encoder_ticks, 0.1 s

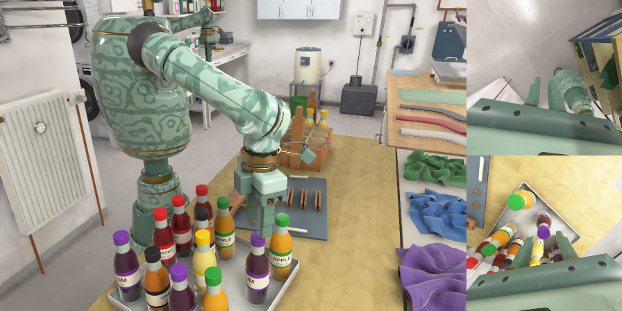R joints 62 118 -93 66 -86 81 -80, 64 -776 1058, -1 0 -100, -2 -100 0, 47. L joints 88 78 -70 94 137 -131 65, 414 494 1160, 0 0 -100, 3 -100 0, 16. Torso joints 417. Base. Camera -180 -1239 1440, 35 84 -42, 92 -39 -2
2749,3388,990,2797,1072,2971,1142,47,3045,2934,1253,3114,3612,555,2787,16,417,0,0,2048

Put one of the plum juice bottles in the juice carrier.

2755,3383,979,2795,1076,2964,1144,47,3045,2934,1253,3114,3612,554,2788,16,417,0,0,2048
